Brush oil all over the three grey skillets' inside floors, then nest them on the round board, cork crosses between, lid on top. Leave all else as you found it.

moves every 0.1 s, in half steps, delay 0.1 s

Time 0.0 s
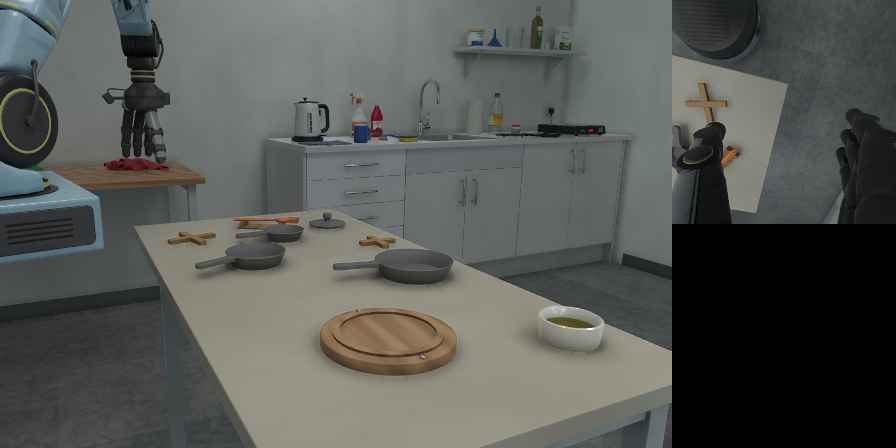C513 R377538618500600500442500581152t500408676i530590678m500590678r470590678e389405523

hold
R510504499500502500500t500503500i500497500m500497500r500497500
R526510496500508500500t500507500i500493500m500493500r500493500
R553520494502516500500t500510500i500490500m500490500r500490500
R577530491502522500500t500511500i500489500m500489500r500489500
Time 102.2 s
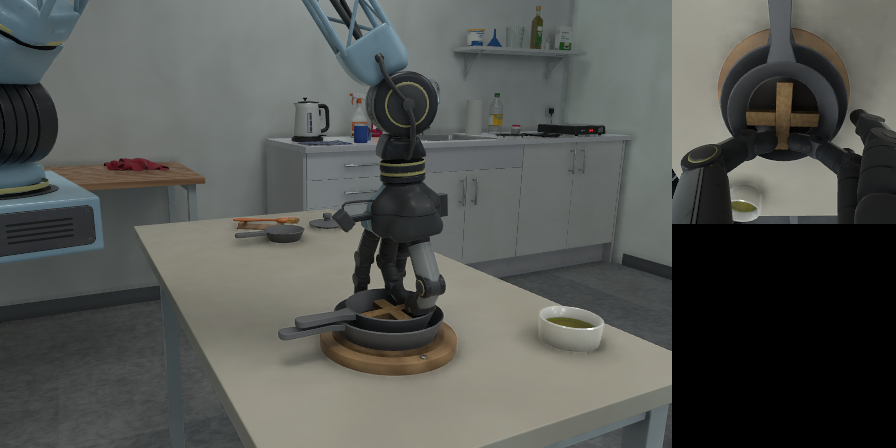C513 R522573437507600503465500594010t500480658i530595676m500514661r470594676e446414431

Rt500498500m500502500
Rt500497500m500503500
Rt500495500m500505500
Rt500494501
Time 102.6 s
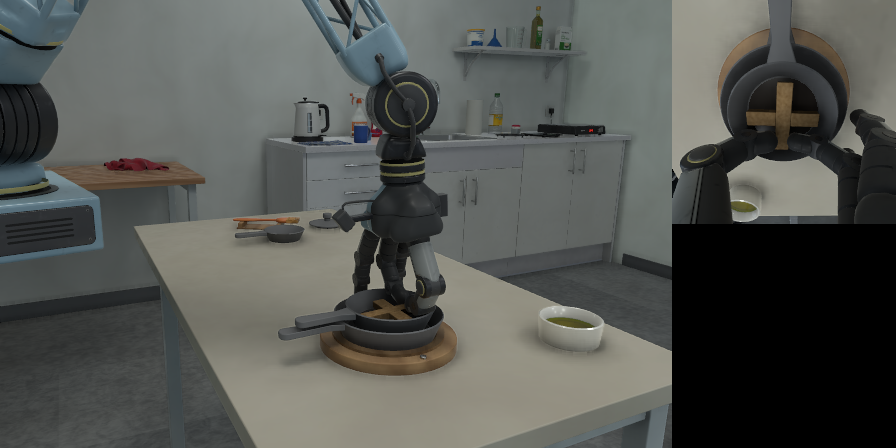C513 R522573437507600503465500594011t500480658i530595676m500514660r470594676e446414430

Rt500494501m500506501
hold
R502494500t500495501m500505502
R502482500m500505502
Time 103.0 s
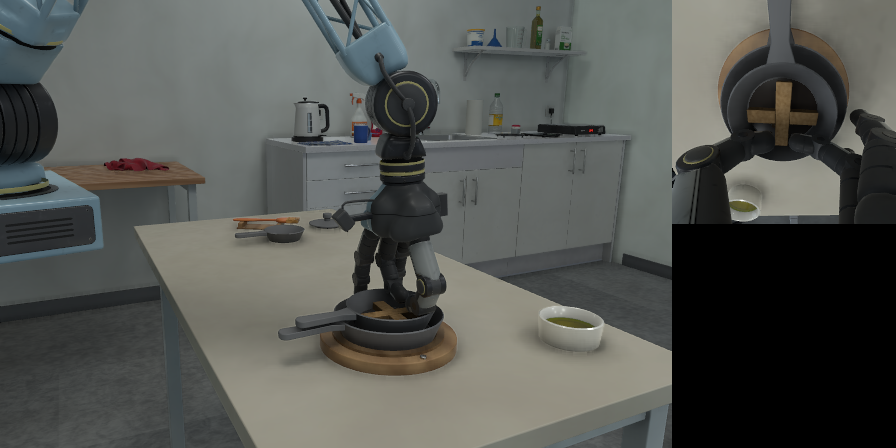C513 R522573437507600503465500594017t500477657i530595676m500517659r470594676e446414430

R500466500t500498501i500502499r500502499
R498448500t500503500i500514493m500500499r500516492
R500446500t500505500i500517491m500499499r500520489
R502454500i500521488m500498499
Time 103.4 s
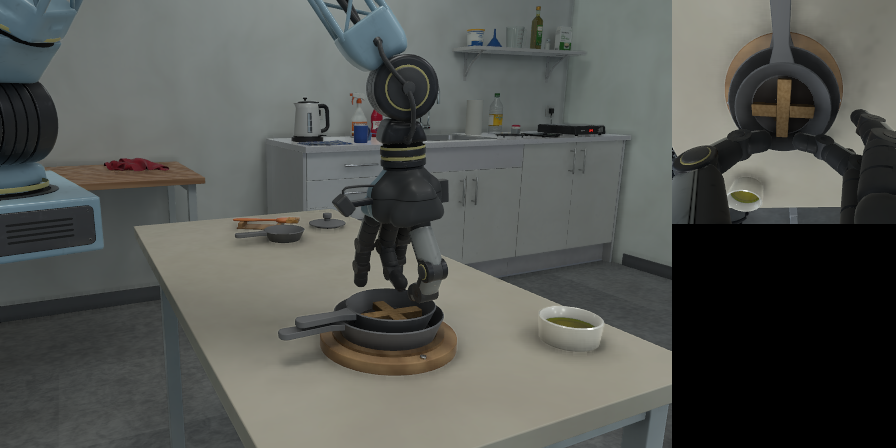C513 R522565437507600503465500594023t500474658i530601673m500521660r470602673e440409431

R500472500i500518488r500517488
R500484500i500513490
Rr500510493
Ri500504496
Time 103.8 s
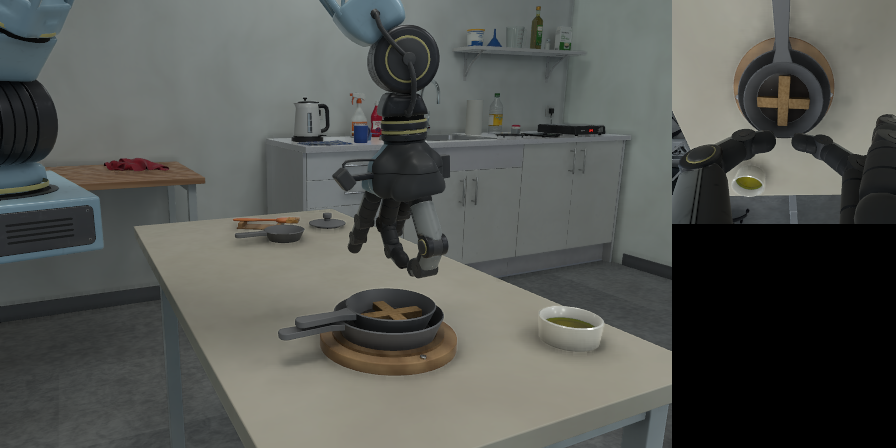C513 R522560437507600503465500594018t500478658i530621660m500519660r470621660e437408432

Ri500505496r500502498
hold
Rr500502498
Rt500498503i500500499m500503503r500501499
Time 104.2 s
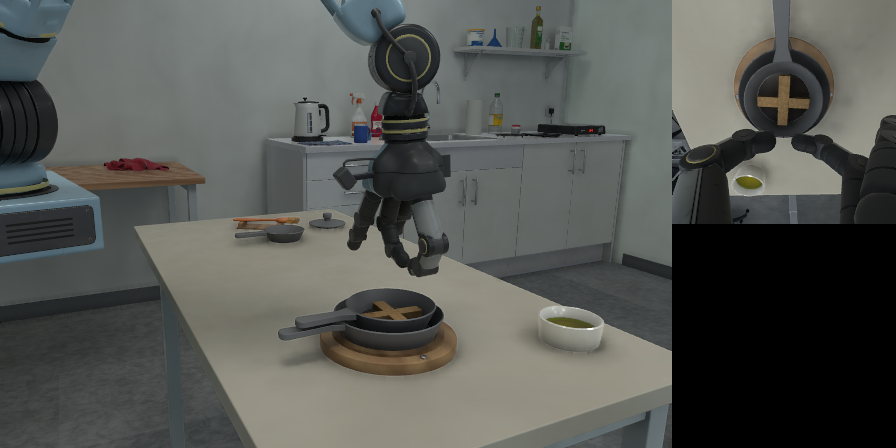C513 R522560437506600503465500594018t500478658i530624657m500519660r470622660e438408432

Rt500483514i500491507m500517513r500496503
Rt500460521i500479515m500543521r500483512
Rt500442517i500474517m500559516r500474516
Rt500443506i500473516m500554506r500478512
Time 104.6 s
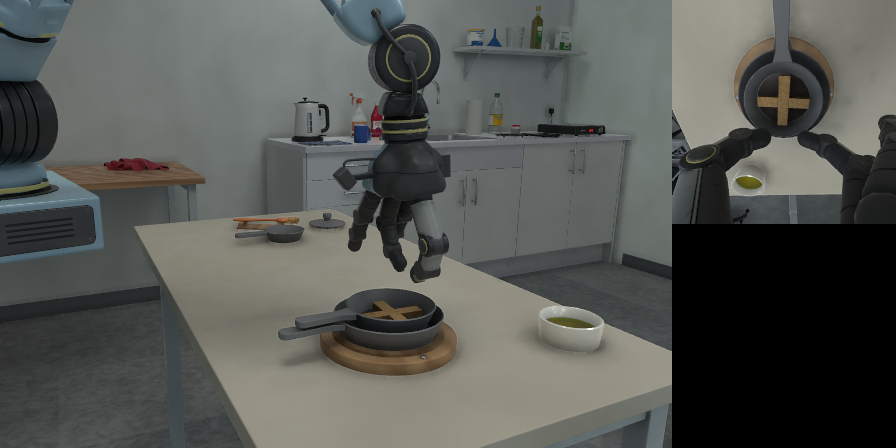C513 R522560437506600503465500594065t500457675i530613666m500545678r470609669e438408432

Rt500465499i500482509r500489505
Rt500480495m500515497r500498499
Rt500492497r500501498
Rt500495498r500503497
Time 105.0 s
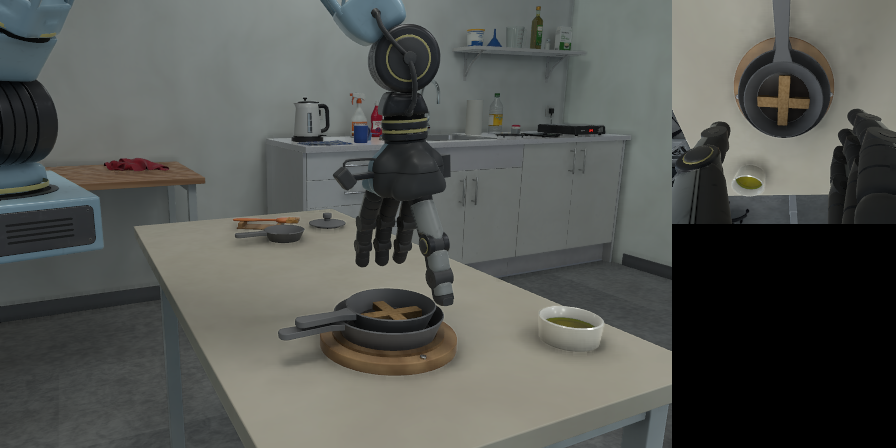C513 R522560437506600503465500594152t500411677i530591678m500589679r470589681e438408432

R495500510t500500499i500496500m500498499r500498498
R488500529t500505500i500493500m500494500r500494499
R478500557500498500500t500509500i500490500m500491500r500491499
R470502582t500511500i500490500m500490500r500490500
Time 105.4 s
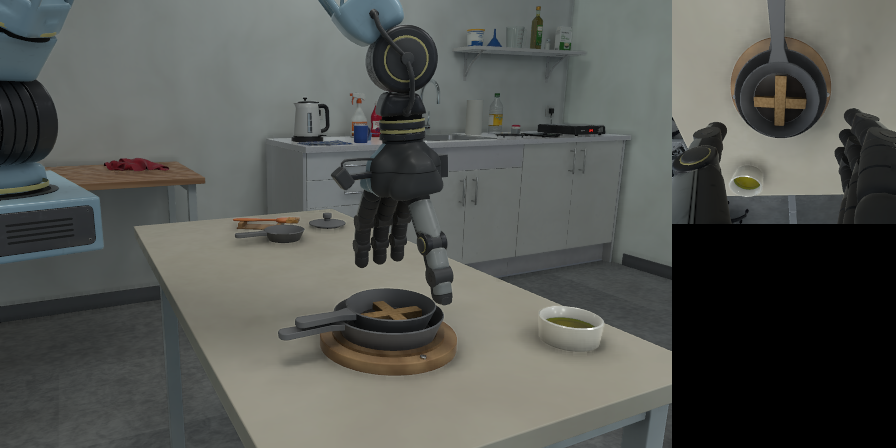C513 R521560441506600503465500594150t500412676i530585678m500585678r470585679e437407434

R463502600498498502500t500510500i500490500m500489500r500490500
R459502607t500508500i500496500m500490500r500490500
R459502607500500502500t500507499i500496499m500497499r500496499
R459504605i500496499m500497499r500497499
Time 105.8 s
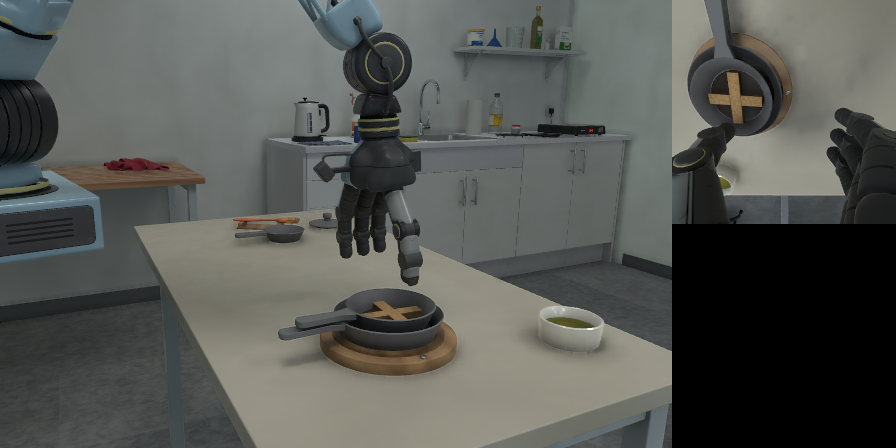C513 R514560459506600502464501593128t500422677i530575678m500574679r470574679e436404443

R459504607500498502500t500501501i500496500m500498500r500498500
R458504609500498502500t500496500i500499500m500499500r500499500
R458502609t500499499i500499500m500499500
R461504608502498502500t500502499i500498500m500498500r500498500
